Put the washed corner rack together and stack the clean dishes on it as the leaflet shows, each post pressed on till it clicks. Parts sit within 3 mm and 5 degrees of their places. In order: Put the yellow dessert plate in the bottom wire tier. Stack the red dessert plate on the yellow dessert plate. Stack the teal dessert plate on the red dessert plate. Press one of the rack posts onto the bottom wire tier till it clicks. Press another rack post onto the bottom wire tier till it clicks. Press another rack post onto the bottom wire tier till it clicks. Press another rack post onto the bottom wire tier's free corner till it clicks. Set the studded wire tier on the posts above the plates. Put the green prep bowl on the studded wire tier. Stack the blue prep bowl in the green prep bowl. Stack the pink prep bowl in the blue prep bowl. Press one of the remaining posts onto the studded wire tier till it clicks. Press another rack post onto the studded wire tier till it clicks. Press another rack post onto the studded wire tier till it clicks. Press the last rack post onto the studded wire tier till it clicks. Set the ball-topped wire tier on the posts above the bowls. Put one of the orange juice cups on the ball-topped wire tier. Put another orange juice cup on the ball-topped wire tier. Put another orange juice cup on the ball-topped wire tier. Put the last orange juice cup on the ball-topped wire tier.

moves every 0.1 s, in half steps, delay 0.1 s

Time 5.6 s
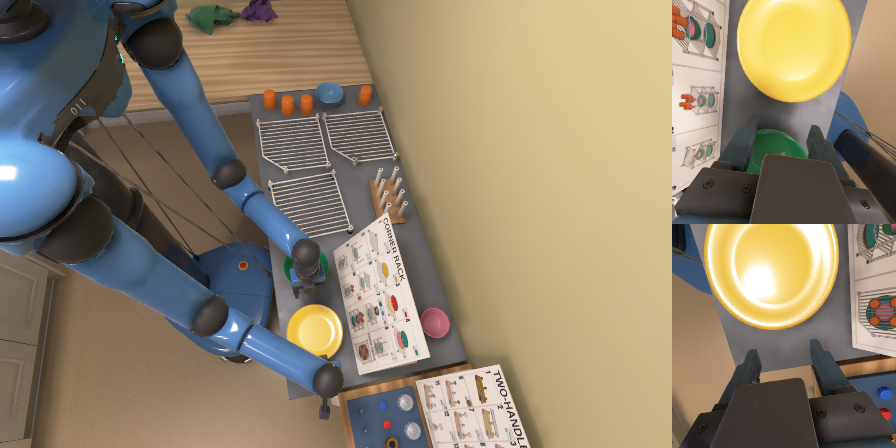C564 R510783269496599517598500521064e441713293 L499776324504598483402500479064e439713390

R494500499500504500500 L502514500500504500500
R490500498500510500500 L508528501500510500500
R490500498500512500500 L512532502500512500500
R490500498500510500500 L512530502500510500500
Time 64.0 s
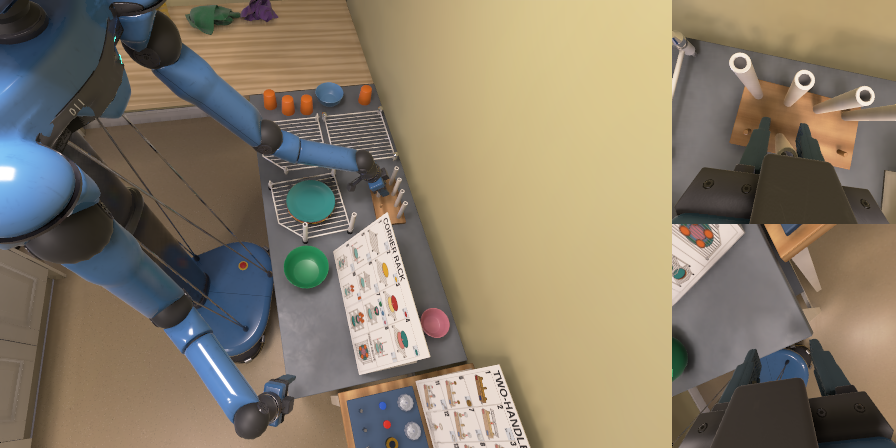C564 R488778255529592526491529405064e417720298 L566787429549587511522500402035e464706419

L500502500
hold
L498500500500500500465
hold
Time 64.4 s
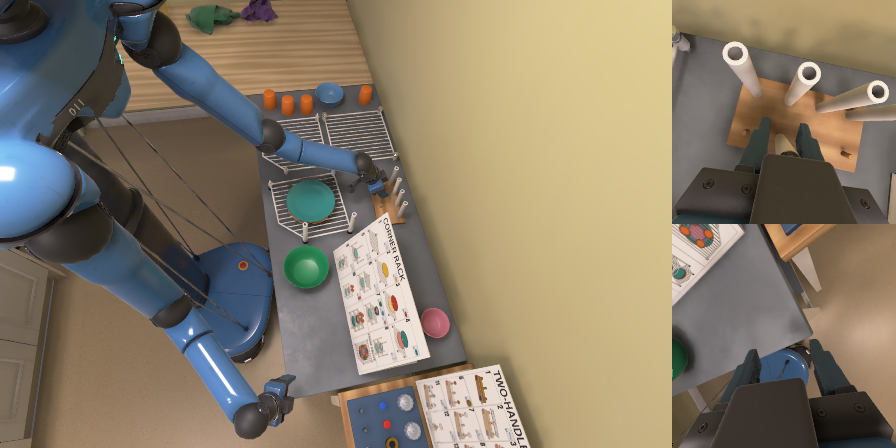C564 R488778255529592526491529405064e417720298 L566789429549587511522500402035e465705419

hold
hold
hold
hold
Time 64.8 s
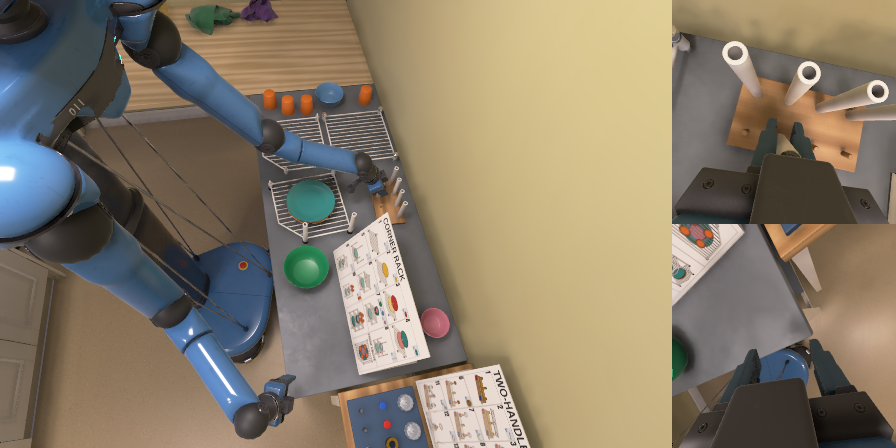C564 R488778255529592526491529405064e417720298 L566789429549587511522500402019e465705419

L500496500
L500480500
L500460500
L498448502
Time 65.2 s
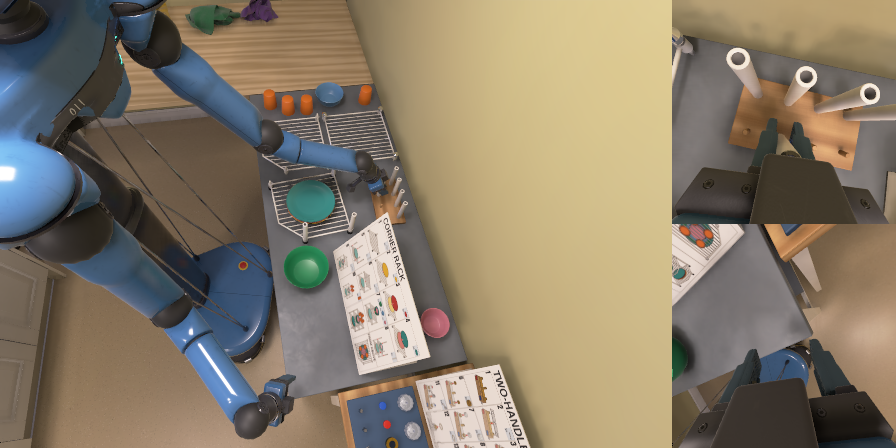C564 R488778255529592526491529405064e417720298 L566786429549587511522500402019e464706419

L494446501
L477458502500492500500
L455474504500482500500
L428480507500474500500
